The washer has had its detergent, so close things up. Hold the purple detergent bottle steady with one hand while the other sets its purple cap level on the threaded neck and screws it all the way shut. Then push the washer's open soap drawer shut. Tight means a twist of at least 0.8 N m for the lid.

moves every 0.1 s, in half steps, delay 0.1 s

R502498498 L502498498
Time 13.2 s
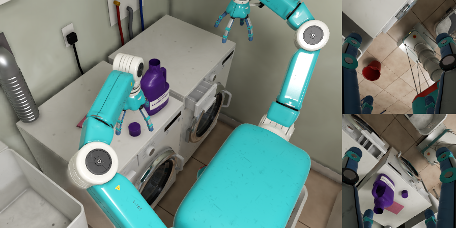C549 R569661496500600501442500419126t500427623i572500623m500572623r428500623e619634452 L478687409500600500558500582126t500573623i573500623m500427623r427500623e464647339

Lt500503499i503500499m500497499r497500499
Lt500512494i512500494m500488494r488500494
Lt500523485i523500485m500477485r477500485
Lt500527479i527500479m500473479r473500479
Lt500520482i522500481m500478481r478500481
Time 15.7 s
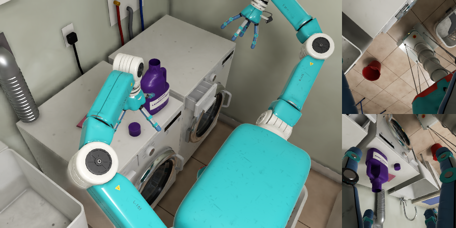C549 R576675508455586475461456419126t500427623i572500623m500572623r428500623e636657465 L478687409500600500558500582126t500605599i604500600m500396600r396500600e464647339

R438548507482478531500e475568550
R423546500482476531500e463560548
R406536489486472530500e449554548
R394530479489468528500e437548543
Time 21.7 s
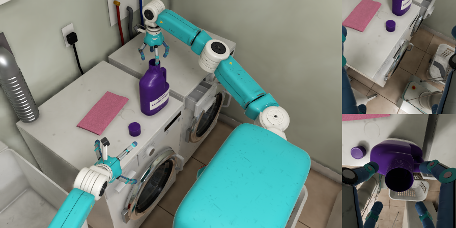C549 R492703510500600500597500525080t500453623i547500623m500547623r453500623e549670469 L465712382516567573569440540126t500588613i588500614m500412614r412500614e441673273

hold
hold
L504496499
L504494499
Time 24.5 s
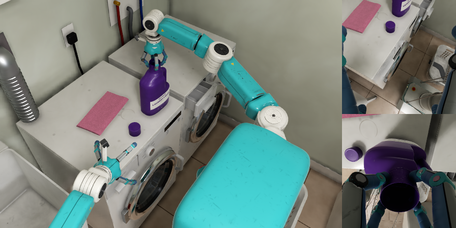C549 R492713510501600499597500525044t500473623i529500623m500531623r471500623e554675474 L465713382517564575569438538126t500588613i588500614m500412614r412500614e441674270

R502412454500496500500 L493538472529508497500
R495430436500494500500 L491540474531510498500
R487454416500492500500e514474501 L490540476531508498500
R481476403500490500500e514478499 L490538476529506497500
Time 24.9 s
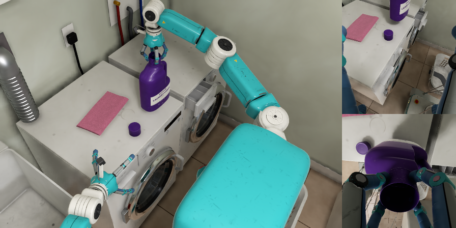C549 R492699501500600500596500527044t500473623i529500623m500531623r471500623e555668473 L463721377522548585570431520126t500588613i588500614m500412614r412500614e444682261

R479484401500490500500e507480495 L490536476527506497500e517596462
R483486405498492500500e499486494 L492536478527508499500e523612465
R480484407498492502500e492490490 L491536480527508499500e534620470
R479484401500490500500e482494485 L492538478529508497500
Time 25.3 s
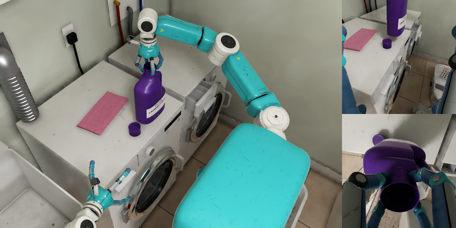C549 R488698483500600500594500533044t500473623i529500623m500531623r471500623e557665473 L461728374527532591569428505126t500588613i588500614m500412614r412500614e448701253

R477482392500488500500e475490479 L491538474531506498500
R476482386500488500500e470488474 L489538474531506498500
R476482386500490500500e465488469 L492534478527506499500
R477484390498490500500e461490467 L497524485518504499500
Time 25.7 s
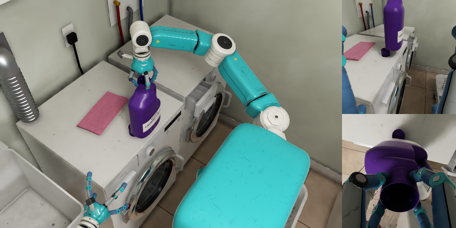C549 R482698459500600500591500541044t500473623i529500623m500531623r471500623e552664469 L458737369533509594567428484126t500588613i588500614m500412614r412500614e460728249

R477486390498490500500e458490462 L500514490510502500500
R477490390500490500500e457492458 L501504494
R478494388500488500500e458494454 L503500496502500500500
R478496388500488502500e456494449
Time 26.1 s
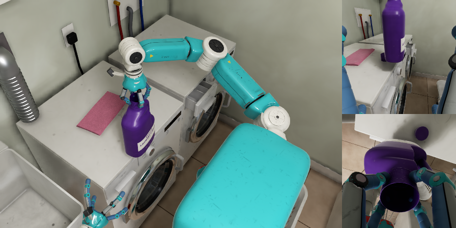C549 R477698436501600500588500548044t500473623i529500623m500531623r471500623e543662462 L457740367535500594566429476126t500588613i588500614m500412614r412500614e466737249

R479500392500490502500e457496447
R481504395500490500500e457498443
R484504408500490500500e463500447
R489502429500492500500e475502459
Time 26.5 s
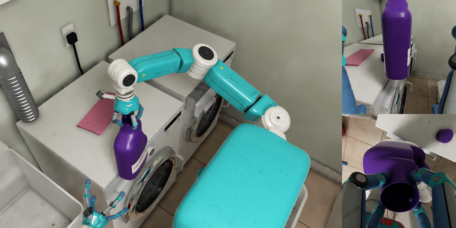C549 R472701413500600500584500555044t500473623i529500623m500531623r471500623e533662450 L457740367535500594566429475126t500588613i588500614m500412614r412500614e466737249

R494494456e483498470
R500488480e494498487
Re499496496
hold
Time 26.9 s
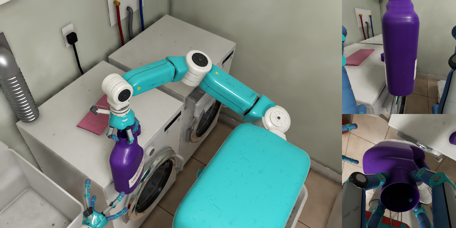C549 R470703402500600499582500558044t500473623i529500623m500531623r471500623e529663444 L457741367535500594566429475126t500588613i588500614m500412614r412500614e466737249

hold
hold
hold
R505484495 L505496497
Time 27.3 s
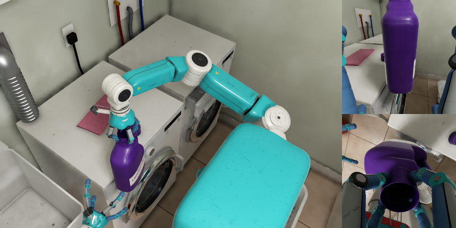C549 R470703403500600500582500558044t500473623i529500623m500531623r471500623e529663444 L457741367535500594566429476126t500588613i588500614m500412614r412500614e466737249

hold
hold
hold
L512496514
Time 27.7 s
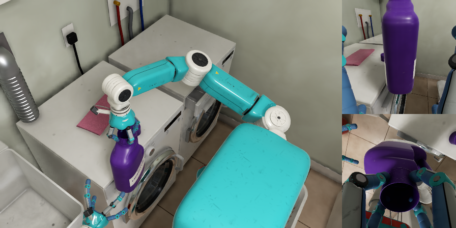C549 R471703402500600499582500558044t500473623i529500623m500531623r471500623e529663444 L458741367535500594566429475126t500588613i588500614m500412614r412500614e466737249

L521494532500500502500
L526494547
L529494554500500502500
L527494554
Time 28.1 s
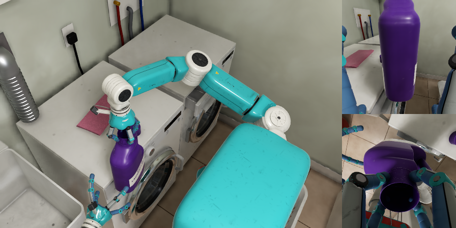C549 R471703402500600499582500558044t500473623i529500623m500531623r471500623e529663444 L461740373535500594567430476126t500588613i588500614m500412614r412500614e463738254

L525496551
L524496549
L524496549
L521496542500500502500
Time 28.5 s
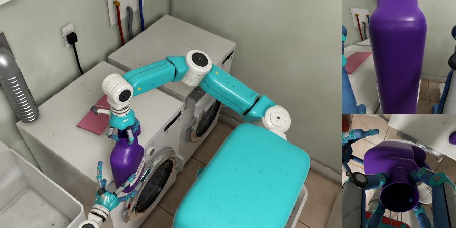C549 R471703402500600500582500558044t500473623i529500623m500531623r471500623e529663444 L465740385535500594567430476126t500588613i588500614m500412614r412500614e458740263

L518496534
L511496518
hold
hold
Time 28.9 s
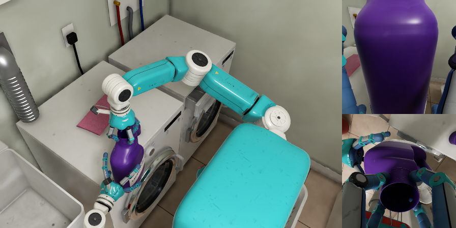C549 R471703402500600499582500558044t500473623i529500623m500531623r471500623e529663444 L468740392535501594567430476126t500588613i588500614m500412614r412500614e455740270

hold
Lt500495503i493500504m500507504r507500504
hold
Lt500496503i494500504m500506504r506500504
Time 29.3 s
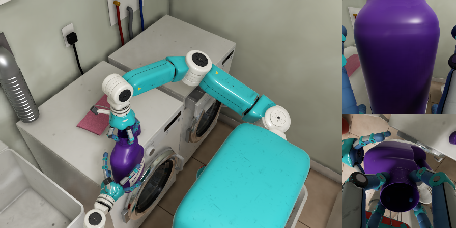C549 R471703402500600499582500558044t500473623i529500623m500531623r471500623e529663444 L468740392535501594567430476126t500587614i587500614m500413614r413500614e455740270

Lt500497503i496500503m500504503r504500503
Lt500497502i497500502m500503502r503500502
Lt500496503i495500503m500505503r505500503
Lt500495503i495500503m500505503r505500503
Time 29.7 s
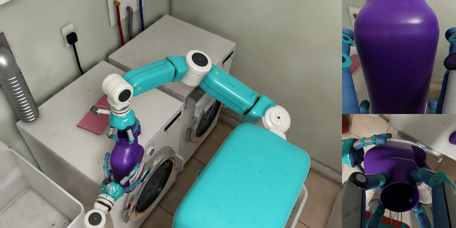C549 R471703402500600499582500558044t500473623i529500623m500531623r471500623e529663444 L468740392535501594567430476126t500582617i581500618m500419618r419500618e455740270

hold
Lt500496503i496500503m500504503r504500503
Lt500497502i495500502m500505502r505500502
Lt500496502i494500502m500506502r506500502
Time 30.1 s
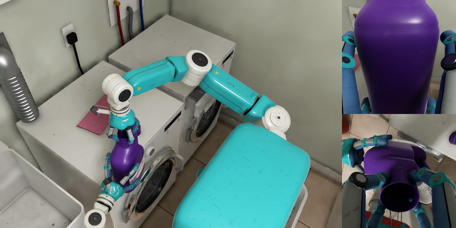C549 R471703402500600499582500558044t500473623i529500623m500531623r471500623e529663444 L468740392535501594567430476126t500577621i576500622m500424622r424500622e455740270

Lt500495502i494500501m500506501r506500501
Lt500496501i495500500m500505500r505500500
Lt500496500i501500500m500504500r499500500
Lt500497500m500499500
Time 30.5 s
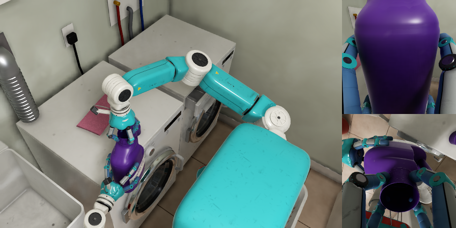C549 R471703402500600499582500558044t500473623i529500623m500531623r471500623e529663444 L468740392535501594567430476126t500571624i570500623m500431624r430500623e455740270

Lt500496500r499500500
Lt500496500m500499500
Lt500496500
Lt500497500
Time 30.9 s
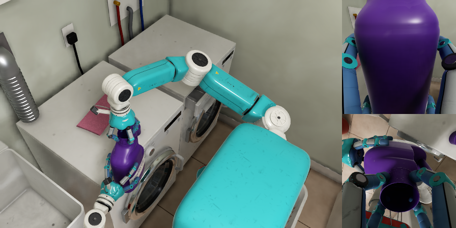C549 R471703402500600499582500558044t500473623i529500623m500531623r471500623e529663444 L468740392535501594567430476123t500567624i572500623m500430623r429500623e455740270

hold
Lt500498500
hold
Lt500499501i493500502m500507502r508500502
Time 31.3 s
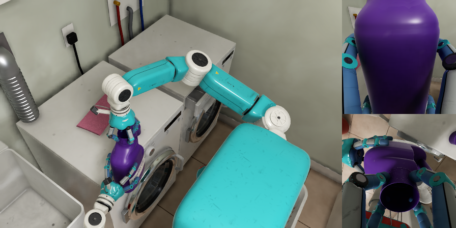C549 R471703402500600499582500558044t500473623i529500623m500531623r471500623e529663444 L468740392535501594567430476120t500564623i572500623m500431623r429500623e455740270

Lt500486502i474500505m500526504r526500505
Lt500474501i456500503m500543501r544500502
Lt500469500i453500501m500547499r549500500
Lr548500499
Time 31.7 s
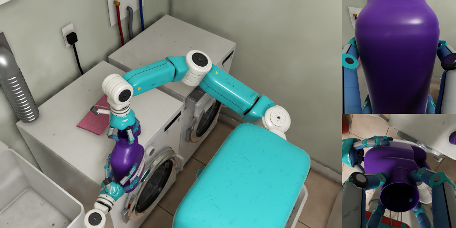C549 R471703402500600500582500558044t500473623i529500623m500531623r471500623e529663444 L468740392535501594567430476114t500562624i567500624m500435624r433500624e455740270

Lm500546498
hold
hold
R505496497t500520490i472500486m500470486r529500486
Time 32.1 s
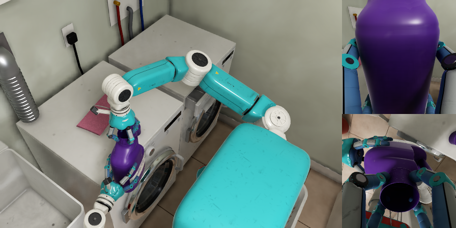C549 R471703402500600500582500558044t500473623i529500623m500531623r471500623e529663444 L468740392535501594567430476113t500561625i566500625m500435624r434500624e455740270

Rt500507498i490500497m500489497r511500497
Rt500499500i501500500m500501500r499500500
Rt500498500i502500500m500502500r498500500
Rt500497500i502500500m500503500r497500500
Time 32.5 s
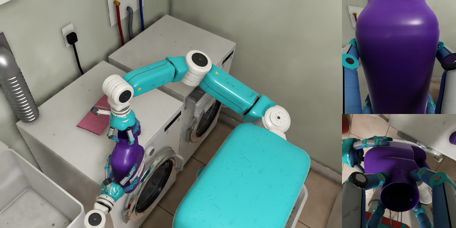C549 R471704402500600500582500558047t500472623i530500623m500533624r470500623e529663444 L468741392535501594567430476113t500561625i566500625m500435624r434500624e455740270

Rt500496500i503500500m500502500r496500500 Li455501500m499546498r548501499
Rt500487500i511500499m500510499r488500500 Li455501500m499546498r548501499
Rt500486500i515500499m500514499r488500500 L504486501i456502500m499546498r548502499
Ri511500500m500510499 Li456502500m499546498r548502499
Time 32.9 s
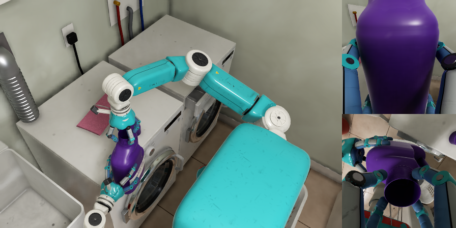C549 R471703402500600499582500558054t500469623i534500623m500536624r467500623e529663444 L468741392535503594568430477113t500561625i566500625m500435624r433500624e455739270

Ri505500500m500503500 Li456502500m499546498r548502499
Rt500498500m500499500 Li456502500m499546498r548502499
Ri499500500m500498500 Li456502500m498546498r548502499
Li456502500m498546498r548502499
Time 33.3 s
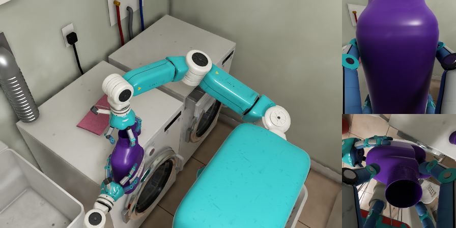C549 R471703402500600499582500558077t500456623i546500623m500546623r456500623e529663444 L468741392535503594568430477113t500561625i566500625m500435624r433500624e454738270

Li456502500m498546498r548502499
Li456502500m498546498r548502499
Li456502500m498546498r548502499
Li456502501m498546498r548502499
Li456503501m498546498r548503499
Li456503501m498546498r548503499
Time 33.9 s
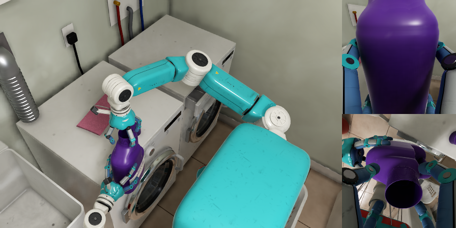C549 R471703402500600499582500558076t500456623i545500623m500545623r456500623e529663444 L468741392535503594568430477113t500561625i566500625m500435624r433500624e454738270

R502496498 Li456503500m497546498r548503499
Li456503500m497546498r548503499
Li456503500m497546498r548503499
R504498499 Li456503501m497546498r548503499
Li456503501m497546498r548503499
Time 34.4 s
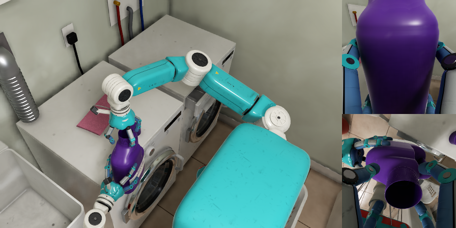C549 R471703402500600499582500558076t500456623i545500623m500545623r456500623e529663444 L468741392535503594568430477113t500561625i566500625m500435624r433500624e454738270

Li456503501m497546498r548503499
R504484499 Li456503501m497546498r548503499
R504466499 Li456504501m497546498r548503499
R504448509500496500500 Li456504501m497546498r548503499
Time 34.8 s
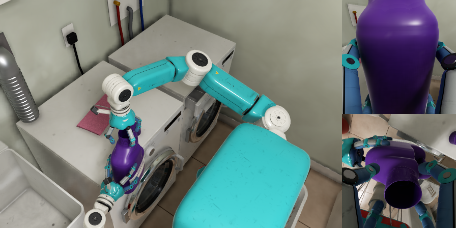C549 R471703402500600499582500558076t500456623i545500623m500545623r456500623e529663444 L468741392535503594568430477113t500561625i566500625m500435624r433500624e454738270

R506436525500490500500e515466497 Li457504500m497546498r549504498
R507444552500484502500e526460511 Li457504500m496546498r549504498
R505470582502474502500e529480530 Li457504500m496546498r549504498
R504496600500468500500 Li457504500m496546498r549504498
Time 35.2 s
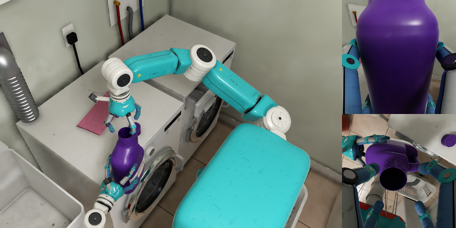C549 R471692408500600499578500563076t500456623i545500623m500545623r456500623e532656444 L468741392535503594568430477113t500561625i566500625m500435624r433500624e454738270

R502516602500466500500 Li457504500m496546498r549504498
R501530598500466500500 Li457504500m496546498r549504498
R503538594500466502500 Li457504500m496546498r549504498
R502548588500466502500 Li457504500m496546498r549504498
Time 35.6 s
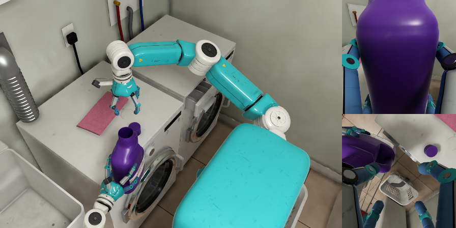C549 R470694430500600500560500580076t500456623i545500623m500545623r456500623e537659453 L468741392535503594568430477113t500561625i566500625m500435624r433500624e454738270

R500562579502466502500 Li457504500m496546498r549504498
R498576565502464500500 Li458504500m496546498r549504498
R499586551500464500500 Li458504500m496546498r549504498
R499592538500466500500 Li458504500m496546498r550504498
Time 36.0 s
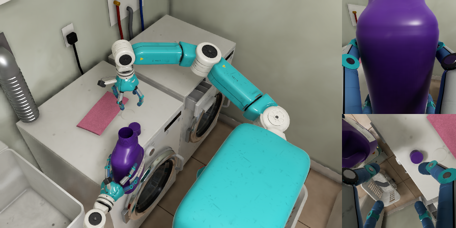C549 R469708448500600500538500593076t500456623i545500623m500545623r456500623e540668461 L468741392535503594568430477113t500561625i566500625m500435624r433500624e454738270

R501596531502466502500 Lt499471499i458504501m496545498r550504498
R499598526502466502500 Lt499471499i458504501m496545498r550504498
R499598526500468500500 Li458504501m496545498r550504498
R497598526500468500500 Li458504501m496545498r550504498
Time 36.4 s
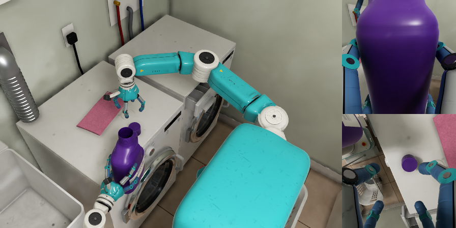C549 R468729456500600500513500599076t500456623i545500623m500545623r456500623e541680465 L468741392535503594568430477113t500561625i566500625m500435624r433500624e454738270

R497592526500470502500 Li458504501m496545498r550504498
R500576520500474502500 Li459504501m495545498r550504498
R501556514500480500500 Lt499471499i459505501m495545498r550504498
R501530508502488500500 Li459505501m495545499r550504498
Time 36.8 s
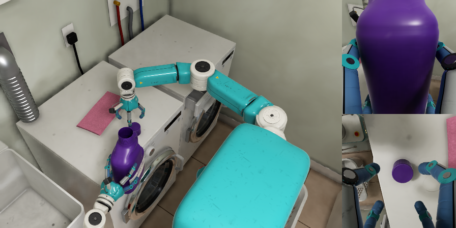C549 R467750461500600499491501600076t500456623i545500623m500545623r456500623e540691466 L468741392535503594568430477113t500561625i566500625m500435624r433500624e454738270

R502510502 Li459505501m495545499r550504498
Li459505501m495545499r550504498
Li459505501m495545499r551504498
Li459505501m495545499r551505498
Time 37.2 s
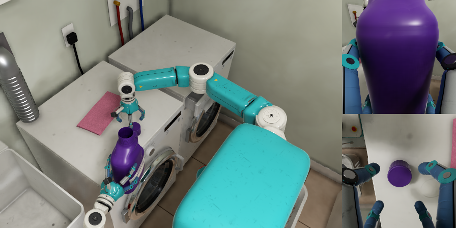C549 R467754463501600500485500599076t500456623i545500623m500545623r456500623e540693465 L468741392535503594568430477113t500561625i566500625m500435624r434500624e454738270

R506506501 L504490499507500497500t499471499i459505501m495545498r551505497
R510524510 L504488499t499471499i459505501m495545498r551505497
R514540515 L504486499507500495500t499471499i460505501m495545498r551505497
R511548516 L504484499509500496500t499471499i460505501m495545498r551505497
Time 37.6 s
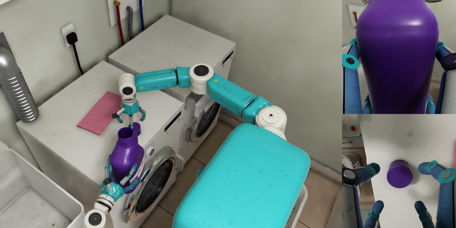C549 R468758464501600500485500599076t500456623i545500623m500545623r456500623e540695466 L468741392535502594567430477113t500561625i566500625m500435624r434500624e455739270

R508550510 L504486499509500496500t499471499i460505501m495545498r551505497
R508550503 Lt499471499i460505501m495545498r551505497
R506544501 Lt499471499i460505501m495545498r551505497
R504538501 Lt499471499i460505501m495545498r551505497
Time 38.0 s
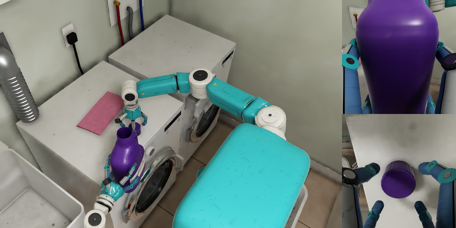C549 R469769466501600500485500599076t500456623i545500623m500545623r456500623e541701466 L468740392535500594566429475113t500561625i566500625m500435624r434500624e456741270

R502528498 Lt499471499i460505501m495545498r551505497
L504490499t499471499i460505501m495545498r551505497
Lt499471499i460505501m495545498r551505497
Lt499471499i460505501m494545498r551505497
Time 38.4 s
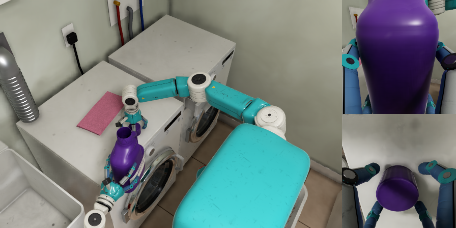C549 R469775466501600500485500599076t500456623i545500623m500545623r456500623e540704464 L468740392535500594566429476113t500561625i566500625m500435624r434500624e456741270

Lt499471499i461505501m494545498r551505497
Lt499471499i461505501m494545498r551505497
Rt500504500i496500500m500496500r504500500 Lt499471499i461505501m494545498r551505497
Rt500505500i495500500m500495500r505500500 Lt499471499i461505501m494545498r552505497
Rt500505500i495500500m500495500r505500500 Lt499471499i461505501m494545498r552505497
Rt500505500i495500500m500495500r505500500 Lt499471499i461505501m494545498r552505497
Rt500505500i495500500m500495500r505500500 Lt499471500i461505502m494545499r552505497
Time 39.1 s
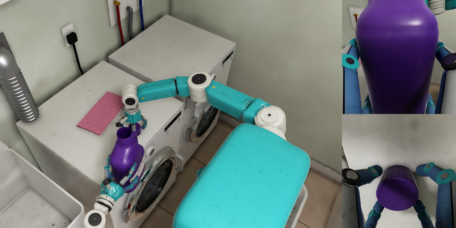C549 R469775467500600500485500599068t500460623i541500623m500541623r460500623e540704464 L468740392535500594566429476113t500561625i566500625m500435624r434500624e456741270

Rt500505500i495500500m500495500r505500500 Lt499471500i461505502m494545499r552505497
Rt500505500i495500500m500495500r505500500 Lt499471500i461505502m494545499r552505497
Rt500505500i495500500m500495500r505500500 Lt499471500i461506502m494544499r552505497
Rt500505500i495500500m500495500r505500500 Lt499471500i461506502m494544499r552505497
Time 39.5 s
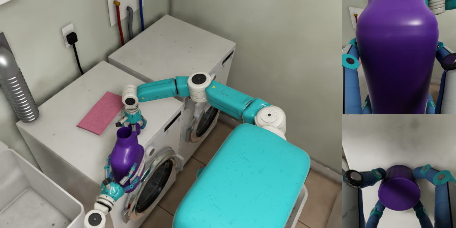C549 R469775467500600500485500599056t500466623i535500623m500536623r465500623e540704464 L468740392535500594566429476113t500561625i566500625m500435624r434500624e456741270

Rt500501500i499500500m500499500r501500500 Lt499471499i462506502m494544499r552505497
Rt500511497i485500496m500485496r516500495 Lt499471499i462506502m494544499r552505497
Rt500521492i471500488m500470488r530500487 Lt499471499i462506502m494544499r552505497
R502494498t500528487i462500480m500461480r538500479 Lt499471500i462506502m494544499r552505497
R502476498t500527487 Lt499471500i462506502m494544499r552505497
R503454496r537500480 Lt499471499i462506502m494544499r552505497
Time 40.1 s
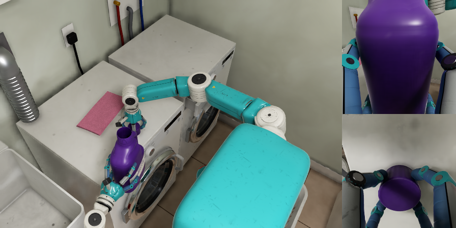C549 R469774467501600500485500599051t500469623i532500623m500533623r468500623e540704464 L468740392535500594566429476113t500561625i566500625m500435624r434500624e456741270

R503430494500498502500 Lt499471499i462506502m494544499r552505497
R504418491500490500500 Lt499471499i462506502m494544499r552505497
R501404482500476500500 Lt499471499i462506502m494544499r552505497
R501396472500460500500 Lt499471499i462506502m494544499r552506497
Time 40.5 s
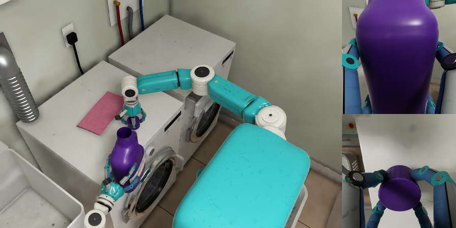C549 R469760465500600500480500598050t500469623i532500623m500533623r468500622e542697467 L468740392535500594566429476113t500561625i566500625m500435624r434500624e456741270

R502390468500452502500 Lt499471500i462506502m494544499r553506497
R504390466498450500500 Lt499471500i462506502m494544499r553506497
R504392466498452500500 Lt499471500i463506502m494544499r553506497
R502392466500452500500 Lt499471499i463506502m493544499r553506497
